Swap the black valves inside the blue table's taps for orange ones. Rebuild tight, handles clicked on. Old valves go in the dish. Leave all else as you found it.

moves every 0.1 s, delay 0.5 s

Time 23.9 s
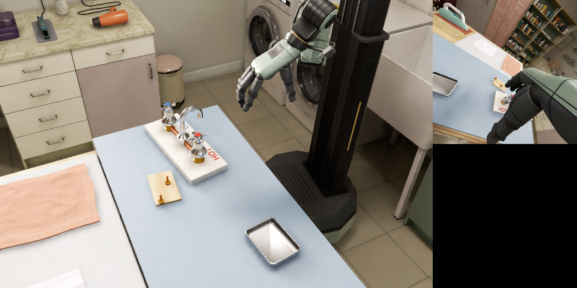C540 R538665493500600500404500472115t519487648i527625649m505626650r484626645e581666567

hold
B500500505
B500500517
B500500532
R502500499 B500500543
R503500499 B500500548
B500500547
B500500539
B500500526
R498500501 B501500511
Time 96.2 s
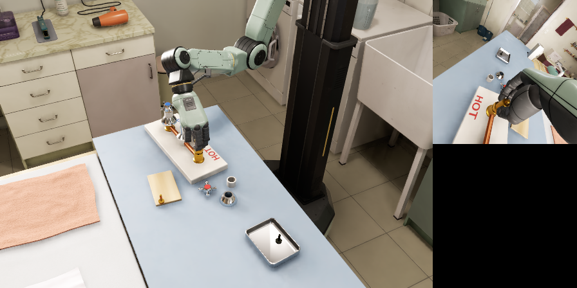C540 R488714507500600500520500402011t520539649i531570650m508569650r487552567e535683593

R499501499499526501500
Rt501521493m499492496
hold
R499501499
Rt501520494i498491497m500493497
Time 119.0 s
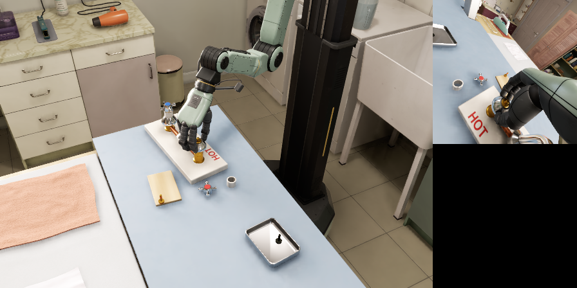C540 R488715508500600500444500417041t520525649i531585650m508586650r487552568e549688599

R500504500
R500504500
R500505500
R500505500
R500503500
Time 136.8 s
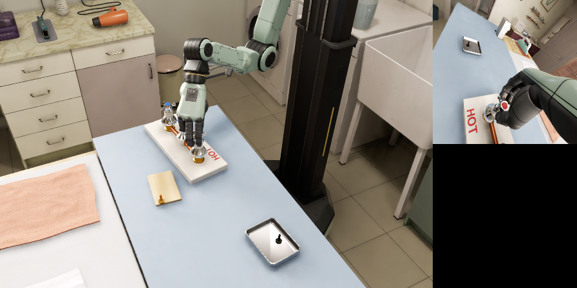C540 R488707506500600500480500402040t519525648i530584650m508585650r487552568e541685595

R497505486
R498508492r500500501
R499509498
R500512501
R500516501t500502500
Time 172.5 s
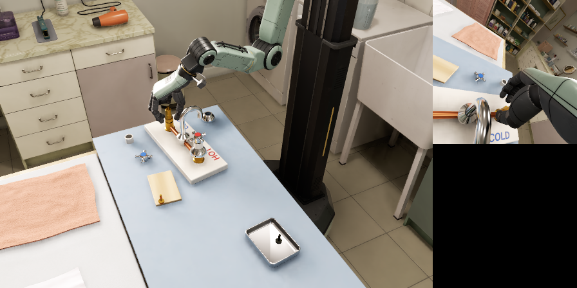C540 R461715547500600500400500490031t519531648i531581649m508579649r487548580e549690607

hold
hold
R500500501
hold
R499500500
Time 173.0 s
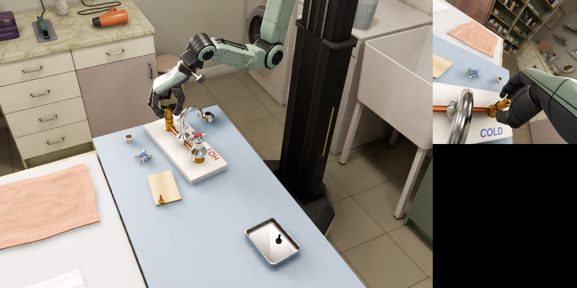C540 R461715548500600500400500491032t519531648i531581649m508582650r487548580e550690609

hold
hold
R493500500
R487500500
R489500503
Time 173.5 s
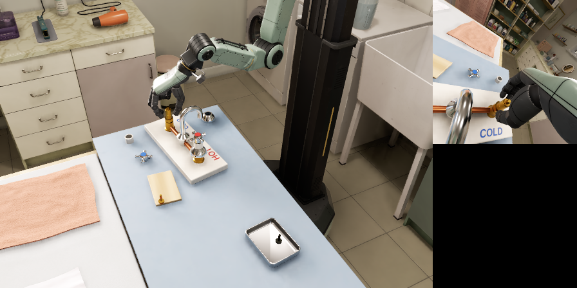C540 R461715549500600500400500491032t519531648i531581649m508582650r487548580e550690609

R492500506
R492500506t499507499
R492500507t499510499
R502500514t500512499
R515500519t502512499
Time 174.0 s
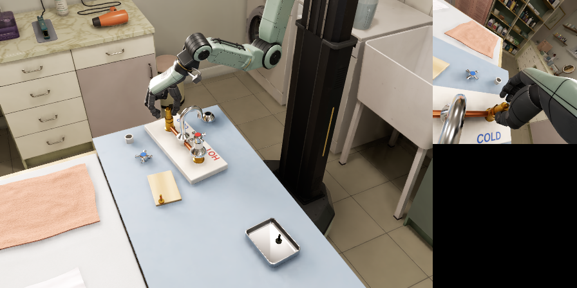C540 R457714549500600500400500490038t520524649i531581649m508582650r487548580e547690608

R526501511t501504499
R529500498t501498500
R515500492
R499500489t500497500i500499500
R497501484t500498500
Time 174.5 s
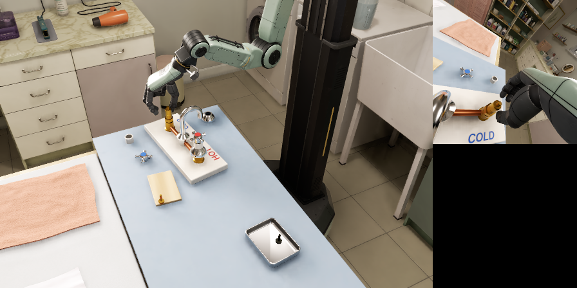C540 R458714555500600500400500490029t519533648i531581649m508582650r487548580e550691611

R502501480i501496500
R504501479i501494499
R504500481i500492499
R506499485
R507500489i500501500m501493498
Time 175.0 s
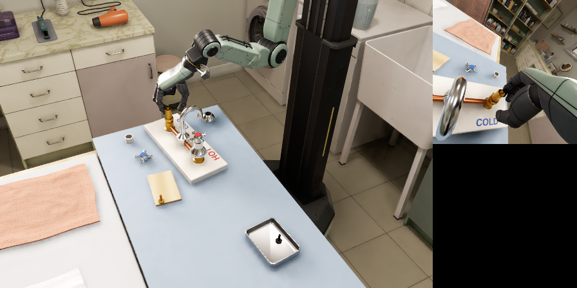C540 R464714553499600500400499492034t520531648i530586650m508582650r487548580e553691612

R495501488m500490498
R483500490m500489497
R485499508m500496499
R493500525500503500500m500501500
R499500522499515500500m500503501
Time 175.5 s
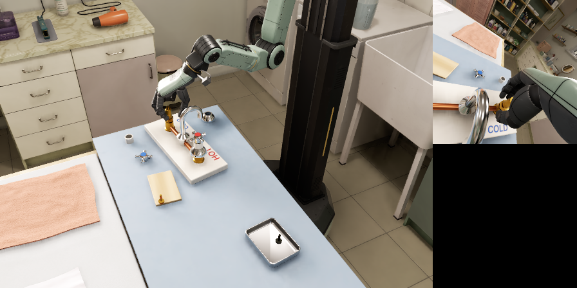C540 R466714544499600500400499491035t520530648i531579650m508589651r487548580e551690608

R501499509500529500500
R501500499501535500500
R500500496501534500500
R499500498501521500500
R500499500500507500500
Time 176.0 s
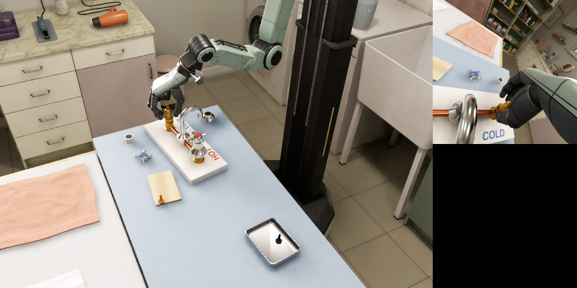C540 R461714549500600499400500500032t520530648i531582650m508581649r487548580e549690607

R501499501500501500500
hold
R500500499500503500500i500499500m500498500
R499501499500517500500t500504500i500496500m500495500
R499501500500530500500
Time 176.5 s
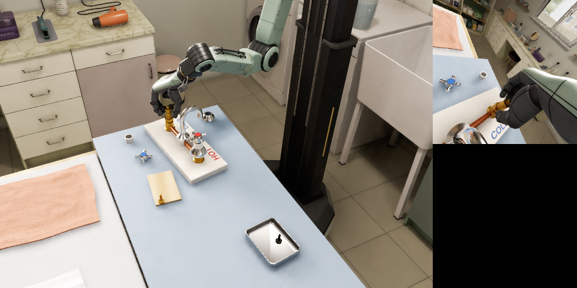C540 R461714549500600500410500545032t520530648i531582650m508582650r487548580e544687599

R499500500500523500500i500496500m500495500
Rt500503500i500496500m500495500
Rt500503500i500496500m500495500
Ri500496500m500495500
Rt499500500i500496500m500495500
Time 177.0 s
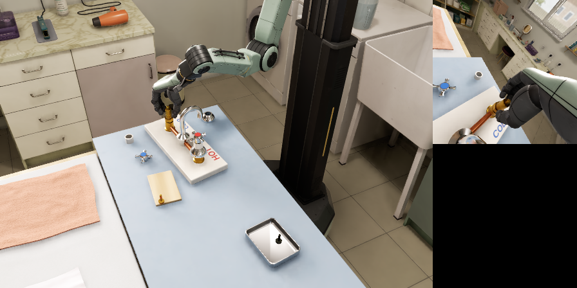C540 R461715549500600499424500565026t520533648i531578650m508578650r487548580e540685594

Rt500498500i500496500m500495500
Ri500496500m500500499
Rt500499500i500496500m500501499
Ri500495500
R500500500500497500500t500501500i499500500m500499500
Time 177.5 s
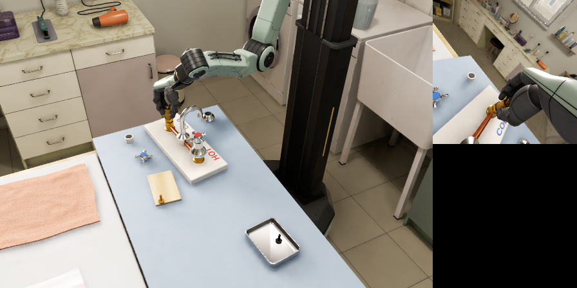C540 R461714549500600500429500570017t520536648i531573650m508571650r487548580e539684592

R500500500500481500500t500509499i499497499m499496499r500500498
R501500500500464500500t501516496i498494497m499492497r500500496
R501500500500459500500t502520494i498491496m499491496
R500500501500460500500t501518494m500491496r500500496
R500499501500462500500t500518495i498490497m500490496r500500497
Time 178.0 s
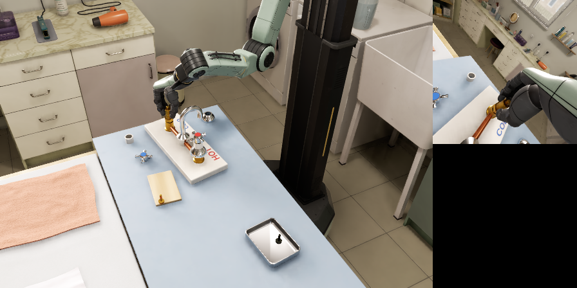C540 R460714549500600500427500569017t520534648i531568650m508571650r487548580e539684593

R500499501499464500500r500500497
R500499501499465500500r500501497
R500500501499466500500r500501497
R500500501499466500500
R500500501500465500500t499518494i498490496r500501497
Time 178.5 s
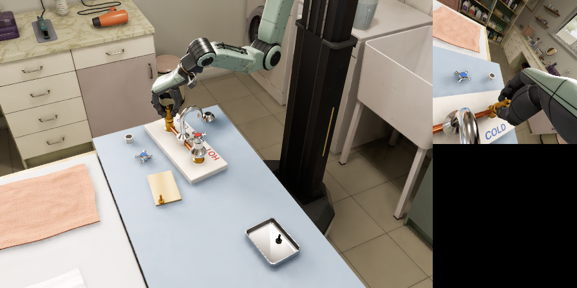C540 R461714549501600501400501504012t521538648i531568650m508570649r487548574e548690606

R500500501500465500500
R500500501499466500500
R500500501499465499500r500502498
R499500501500464499500
R499500501500463499500
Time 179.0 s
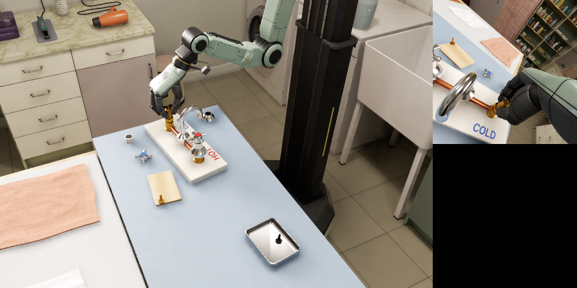C540 R461714548500600501424501435012t521538648i531568650m508569650r487550569e549691612

R499500501500461499500
R499500501500458499500
R500500501500456499500
R500500500500455499500
R499498500500468499500
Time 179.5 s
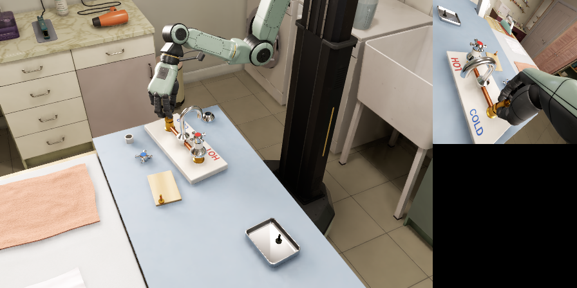C540 R461714548500600500483500402012t520538648i531567650m508569650r487552567e537688611

R499496500500487499500
R500496501
hold
Rt499515496i499493498m499491497
Rt499512496i499494498m499492497
